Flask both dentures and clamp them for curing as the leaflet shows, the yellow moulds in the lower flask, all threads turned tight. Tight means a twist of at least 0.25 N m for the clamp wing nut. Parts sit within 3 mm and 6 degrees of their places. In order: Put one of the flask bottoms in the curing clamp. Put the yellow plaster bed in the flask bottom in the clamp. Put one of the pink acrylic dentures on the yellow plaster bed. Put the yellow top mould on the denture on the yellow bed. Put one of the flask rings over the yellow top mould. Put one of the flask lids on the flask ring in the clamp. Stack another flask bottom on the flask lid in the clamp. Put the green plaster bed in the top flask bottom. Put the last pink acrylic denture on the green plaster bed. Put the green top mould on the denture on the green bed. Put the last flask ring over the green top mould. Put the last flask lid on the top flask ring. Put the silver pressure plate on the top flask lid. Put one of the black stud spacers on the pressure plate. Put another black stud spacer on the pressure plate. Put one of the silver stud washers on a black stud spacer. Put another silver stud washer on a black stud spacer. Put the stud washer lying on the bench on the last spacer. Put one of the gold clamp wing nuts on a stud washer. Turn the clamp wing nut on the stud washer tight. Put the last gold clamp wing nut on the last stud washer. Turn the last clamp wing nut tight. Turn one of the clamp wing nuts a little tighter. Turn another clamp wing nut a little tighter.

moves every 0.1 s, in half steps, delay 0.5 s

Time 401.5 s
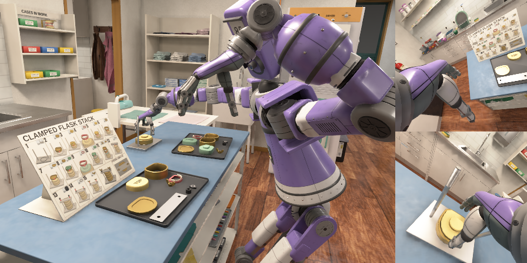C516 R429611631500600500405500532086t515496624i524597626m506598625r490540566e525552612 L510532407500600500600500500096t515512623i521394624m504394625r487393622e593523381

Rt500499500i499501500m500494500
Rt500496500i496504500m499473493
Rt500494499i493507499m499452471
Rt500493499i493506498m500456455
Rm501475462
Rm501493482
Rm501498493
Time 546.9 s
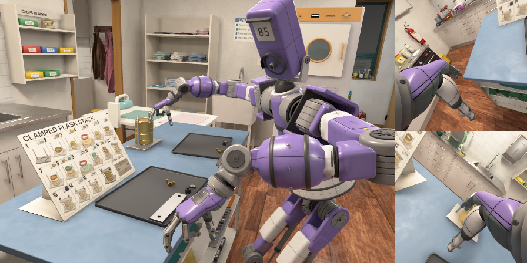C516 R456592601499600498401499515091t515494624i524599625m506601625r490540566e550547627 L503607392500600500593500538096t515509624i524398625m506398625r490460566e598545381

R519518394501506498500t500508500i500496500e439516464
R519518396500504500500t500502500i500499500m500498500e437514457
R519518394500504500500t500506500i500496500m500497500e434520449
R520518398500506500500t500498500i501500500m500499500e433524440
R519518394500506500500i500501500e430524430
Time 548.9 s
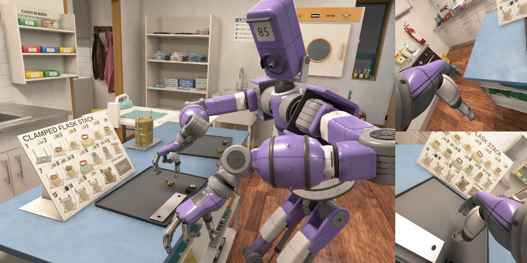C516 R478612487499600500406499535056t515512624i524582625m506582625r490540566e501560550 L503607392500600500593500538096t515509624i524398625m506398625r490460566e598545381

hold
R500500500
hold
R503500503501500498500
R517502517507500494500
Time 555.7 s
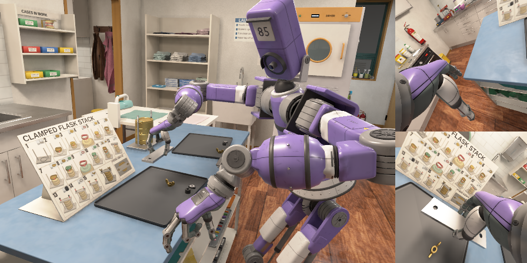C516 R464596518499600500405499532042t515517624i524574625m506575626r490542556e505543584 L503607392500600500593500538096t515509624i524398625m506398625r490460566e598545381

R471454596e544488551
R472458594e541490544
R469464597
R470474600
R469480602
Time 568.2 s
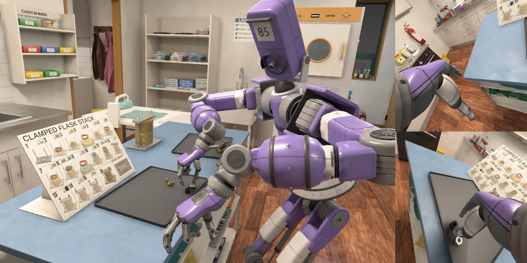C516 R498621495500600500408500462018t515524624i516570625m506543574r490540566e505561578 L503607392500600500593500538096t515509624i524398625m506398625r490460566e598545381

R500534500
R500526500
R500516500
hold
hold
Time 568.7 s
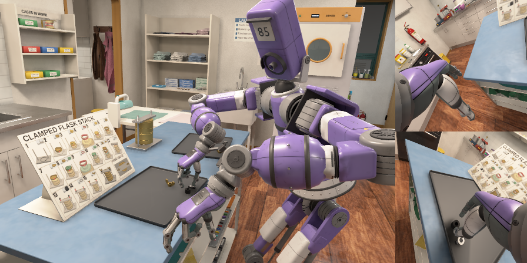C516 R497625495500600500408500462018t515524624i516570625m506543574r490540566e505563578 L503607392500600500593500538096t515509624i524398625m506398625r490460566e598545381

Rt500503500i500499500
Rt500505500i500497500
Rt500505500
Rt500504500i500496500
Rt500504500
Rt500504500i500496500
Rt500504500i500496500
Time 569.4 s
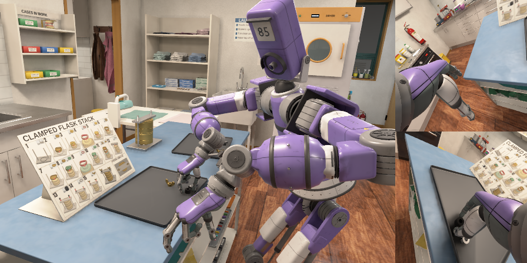C516 R497629495500600500408500462016t515526624i516569625m506543574r490540566e506566578 L503607392500600500593500538096t515509624i524398625m506398625r490460566e598545381

Rt500500499i499500500
Rt500504499i500496499m500500499r500500499
Rt501509497i501492497m500500497r500500497
R500494500t501511497i502490497
R499468504m500500497r500500497e495474502
R493442512i501490497m500500497r500500497
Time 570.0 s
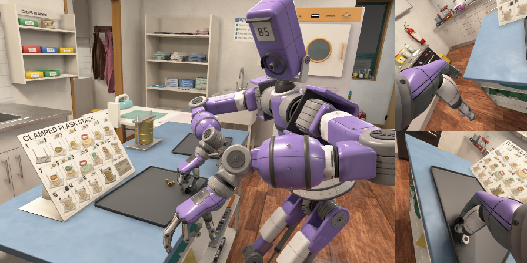C516 R497629495500600500408500462009t515531625i515566626m506543574r490540566e506565578 L503607392500600500593500538096t515509624i524398625m506398625r490460566e598545381

R477438538500506500500m500500497
R460448564500512500500m500500497r500500497
R450454579500516500500
R448458585500516500500m500500497r500501497e536462574
R448460585501514498500e540462569
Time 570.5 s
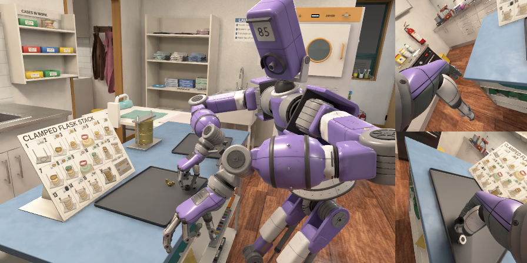C516 R496622496500600500408500462006t516533624i516564625m506544570r490540562e505561580 L503607392500600500593500538096t515509624i524398625m506398625r490460566e598545381

R448460585501514498500m500500497r500501498e544468564
R449462583502516501500e542472557
R447462587502516501500t500509498m500501498r500501498
R449462583500514500500
R447460582500516500500
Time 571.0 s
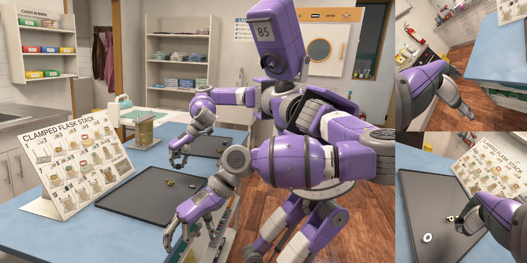C516 R484609517500600500403500474006t516533624i515564624m507544566r490541558e514551599 L503607392500600500593500538096t515509624i524398625m506398625r490460566e598545381

R448460585502516501500
R449460583502514501500
R449462583500514500500
R449462583500516500500e520482514
R449460583500516500500
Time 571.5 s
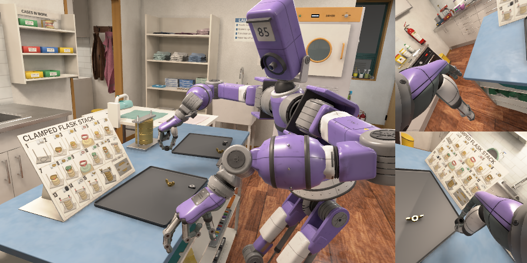C516 R469598540500600500401500489006t515533624i515564624m507545563r490542556e525545612 L503607392500600500593500538096t515509624i524398625m506398625r490460566e598545381

R446460584501516503500
R449464583502514501500
R449460583500514500500
R449466583500514500500
R447472587502516501500
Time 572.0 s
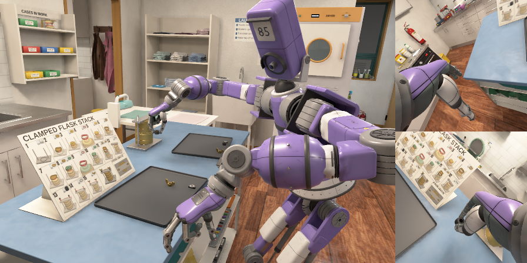C516 R454587564500600500400500503006t515533624i515564624m507545563r490542556e532541617 L503607392500600500593500538096t515509624i524398625m506398625r490460566e598545381

R444480590502516501500
R445490588501516503500e479490483
R444500590501516503500
R448506585502514501500
R456520571502512501500
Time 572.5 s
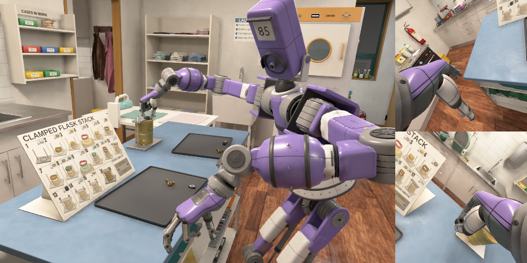C516 R440578587501600500402501517006t515533624i515564624m507545563r490542556e531540616 L503607392500600500593500538096t515509624i524398625m506398625r490460566e598545381

R466528549501510503500
R481520527
R495506509
hold
Rt499510497r500501500
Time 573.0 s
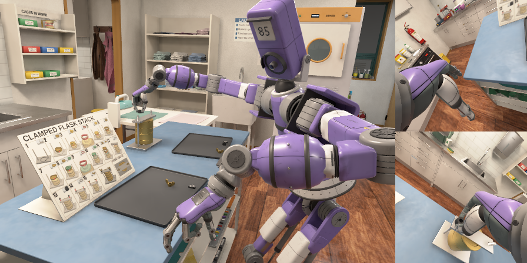C516 R425578610501600500405501530006t515533624i515564624m507545563r490542556e523539609 L503607392500600500593500538096t515509624i524398625m506398625r490460566e598545381

hold
R501506498
R501510496
R501512496
R501510498
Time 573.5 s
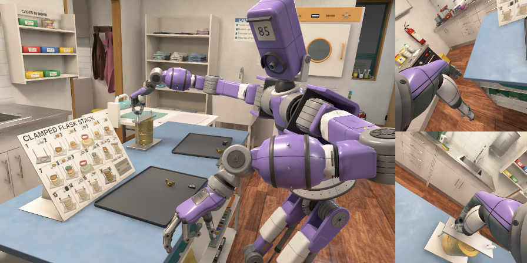C516 R423580614500600500406500533006t515533624i515564624m507545563r490542556e521540608 L503607392500600500593500538096t515509624i524398625m506398625r490460566e598545381

R500506500
hold
hold
Rt502509497i502491498
R500502500
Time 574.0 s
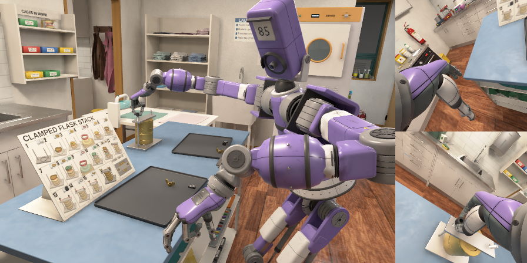C516 R423583613500600500405500533006t514533624i515564624m507545563r490543556e521541608 L503607392500600500593500538096t515509624i524398625m506398625r490460566e598545381

R500512500
R500522500
R500526500
R500524500
R500516500
R500506500
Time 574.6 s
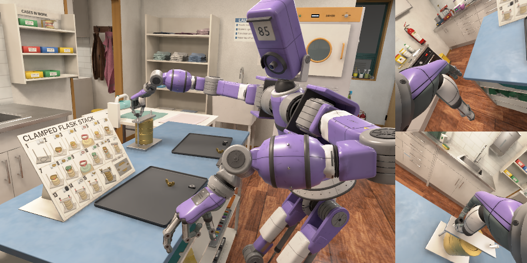C516 R423584613500600500406500533006t515533624i516564625m507545563r490543556e522542608 L503607392500600500593500538096t515509624i524398625m506398625r490460566e598545381

hold
hold
Rt500505499i500495499
R500502500t500501500i500500501
Rt500499500i500501500
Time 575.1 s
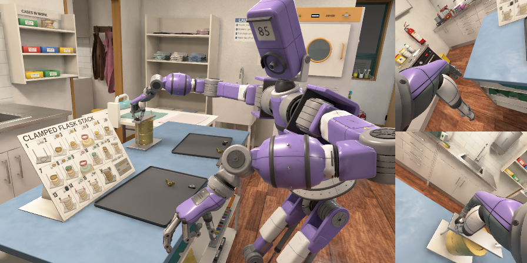C516 R423589613499600500406499533006t515533624i516564625m507545563r490543556e522544609 L503607392500600500593500538096t515509624i524398625m506398625r490460566e598545381

Rt500498500i500502500
Rt500498500i500502500
Rt500497500i500503500
Rt500496500i500505500
Rt500496500i500505500
Rt500496500i500505500
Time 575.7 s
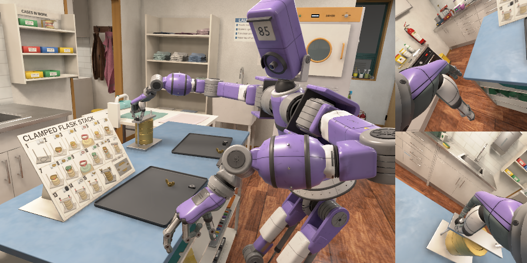C516 R423589613499600500406499533008t515531624i516565625m507545563r490543556e522544609 L503607392500600500593500538096t515509624i524398625m506398625r490460566e598545381

hold
Rt501500500
Rt500501500
Rt500501500
Ri501502501
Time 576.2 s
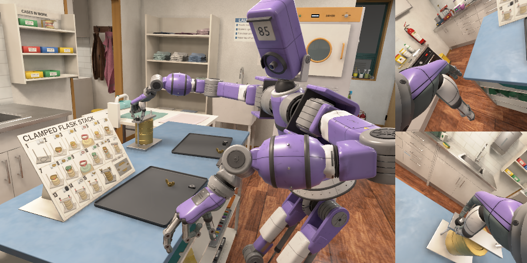C516 R423589613499600500406499533015t514527624i516569625m507545563r490543556e522544609 L503607392500600500593500538096t515509624i524398625m506398625r490460566e598545381

R500484500
R500456500i501501501
R512444492500498500500t500498500i499498500m500499504r500499503
R536454478500494500500t500497501m500499507r500497506e532478529
R561476464500490500500m500499507r500497507
R578496453499486497500m500500506r500499506
R582518448499484497500t500499500i499500500m500500504r500500504
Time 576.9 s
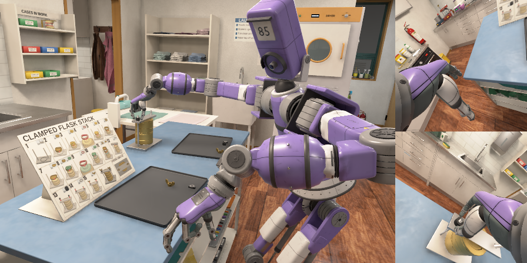C516 R423585614499600500406499533016t515527624i517572626m507545563r490543556e522542609 L503607392500600500593500538096t515509624i524398625m506398625r490460566e598545381

R583538446498484499500m500500503r500500503
R578554449498486499500
R574568453499486497500
R568576458499486497500
R565578459498486499500
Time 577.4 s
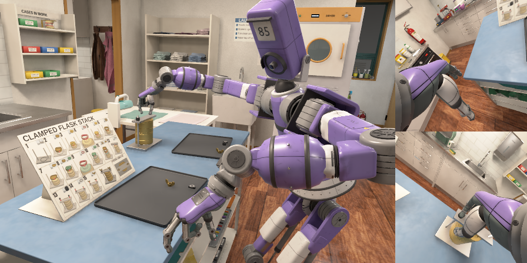C516 R440580603500600501403499523018t515524625i516570625m507543572r490540564e536541620 L503607392500600500593500538096t515509624i524398625m506398625r490460566e598545381

R562574462498486499500
R552562466498488499500
R535544477500492500500
R514520491
hold
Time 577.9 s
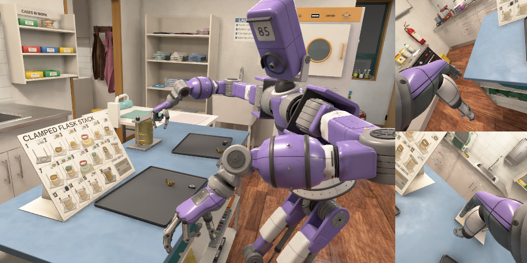C516 R460598591500600500400499510018t514523624i515570625m507543574r490540566e549545627 L503607392500600500593500538096t515509624i524398625m506398625r490460566e598545381

R500500500499500497500
hold
R500498500500500500500
B500499497
B499495486
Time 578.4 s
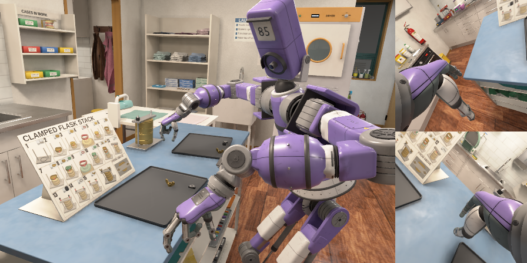C516 R468607586499600500400499504018t514523624i515570625m507543574r490540566e553547628 L503607392500600500593500538096t515509624i524398625m506398625r490460566e598545381

B498489472
B498484458
B497480447
B496477437
B495475431
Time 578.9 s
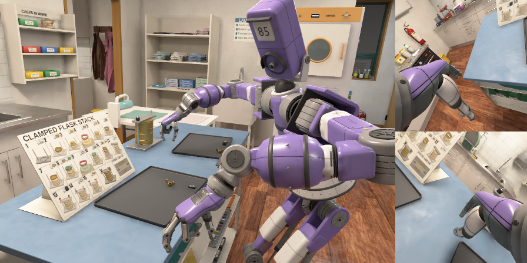C516 R469607588500600500400500505018t514523624i515570625m507543574r490540566e555547630 L501608394500600500593500536096t515509624i524398625m506398625r490460566e595545382

B495474429
B495475431
B495476433
B496478440
B497482450
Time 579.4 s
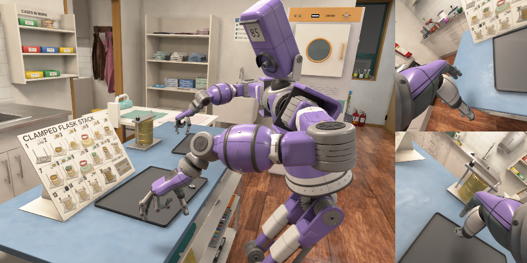C516 R489607626500600500404500526018t514523624i515570625m507543574r490540566e582547648 L480608429500600500599500516096t515509624i524398625m506398625r490460566e569545397

B498486461
B499491475
B499496488
B501498492
B503494482
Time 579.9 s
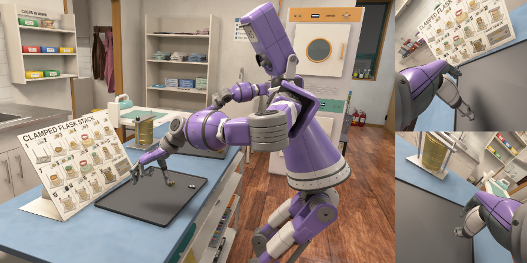C516 R522607663500600500413500549018t514523624i515570625m507543574r490540566e617547661 L465607474500600500600500492096t515509624i524398625m506398625r490460566e544545421

B505488467
B506482452
B507479442
B508476434
B508474429
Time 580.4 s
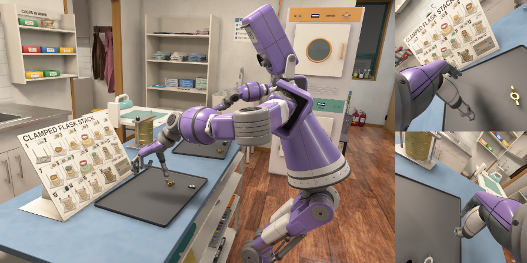C516 R532607670500600500416500555018t514523624i515570625m507543574r490540566e627547663 L462608486500600500599500485096t515509624i524398625m506398625r490460566e537545428

B509474428
B509475430
B508477437
B506480445
B505484455
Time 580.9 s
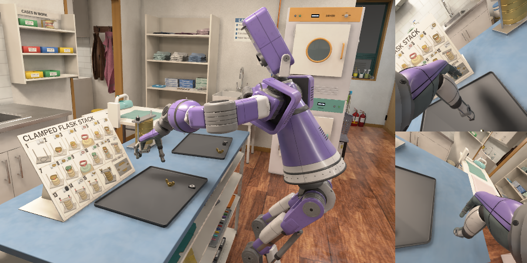C516 R565607696500600500431500572018t514523624i515570625m507543574r490540566e656547668 L456608532500600500593500463096t515509624i524398625m506398625r490460566e516545459

B504489470
B502494483
hold
hold
hold
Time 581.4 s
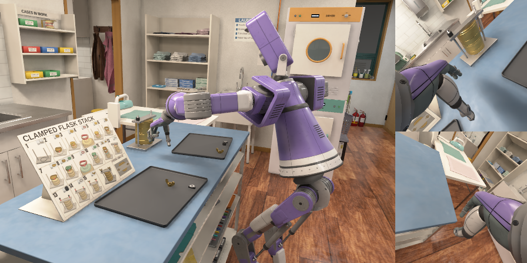C516 R604607715500600500449500586018t514523624i515570625m507543574r490540566e686547665 L460607579500600500582500443096t515509624i524398625m506398625r490460566e502545494

hold
hold
hold
R500500500
hold
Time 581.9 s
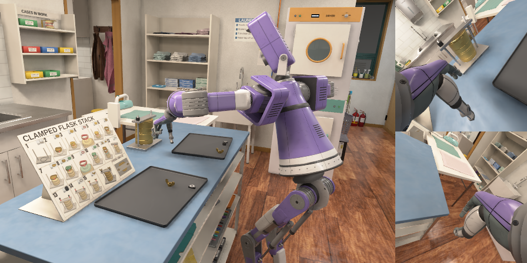C516 R609607715500600500451500587018t514523624i515570625m507543574r490540566e689547665 L461607584500600500580500440096t515509624i524398625m506398625r490460566e501545498

hold
Li499499500m500501500
Li497499500m499515499
Lt500502500i494498500m498543485
Lt500503499i493498499m499554461
Li494499499m501539454
Li497499499m502516466
hold
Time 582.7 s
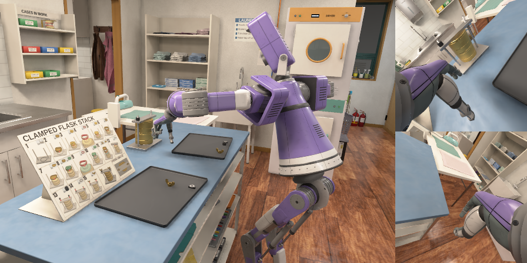C516 R609607716500600500451500587018t514523624i515570625m507543574r490540566e689547665 L461607585500600500580500440096t515509624i524397625m506398625r490460566e501545498

Lm500501495
hold
hold
hold
hold
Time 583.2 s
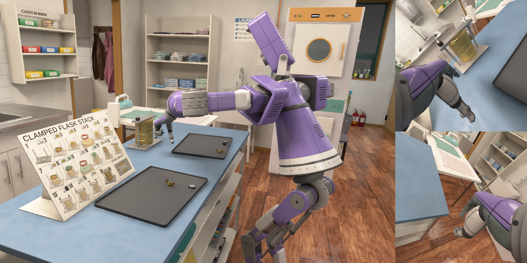C516 R609607716500600500451500587018t514523624i515570625m507543574r490540566e689547665 L461607585500600500580500440071t515512623i516398625m506456577r490460566e501545498

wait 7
L527502519500504500500t500492501i499502500
L556506539500506500500t500487501i499507500
L572508551500508500500t500484501i500510500
L580508559500510500500t500486500i500507499
L582506560500510500500t500487500i500508499
L583506558500510500500t500487500i500511500e472480562
L585508558500512500500t500487500i500512500e472476577
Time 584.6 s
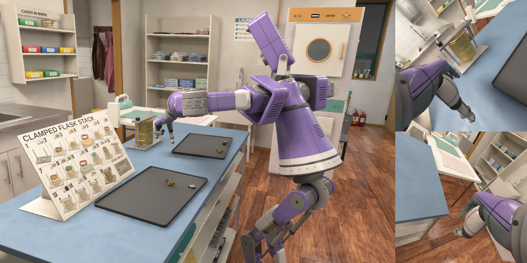C516 R609607716500600500451500587018t514523624i515570625m507543574r490540566e689547665 L465608588500600500579500439064t515508624i515402626m506456575r490460566e499544501

L582508560500510500500t500489500i500512500e474484580
L582508560501510498500t500501500i500504500e479492588
L582508560501510498500t501495499i501508499m500500499r500500499e484490597
L582508560500512500500t500501500i500502500m501500500r500500501
L583508558500512500500t500497500i500505500
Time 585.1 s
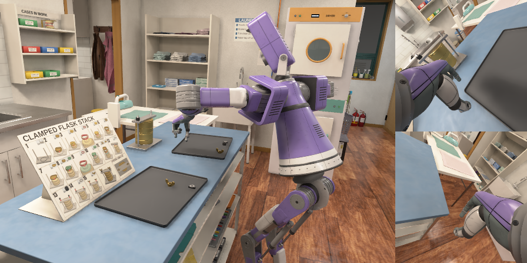C516 R609607716500600500451500587018t514523624i515570625m507543574r490540566e689546665 L487610603499600500573500432035t515486624i515417625m506456575r490460566e492540517

L585508558500510500500i500502500r500500501
L580508559500510500500t501486497i502514497m500500498r500499498e514502608
L580506559501510498500t500499500i500501500m499500500r500500499e522498605
L581508557501510498500t500495499i500505499m499500500
L583512558500510500500t499505502i498494502r500500501
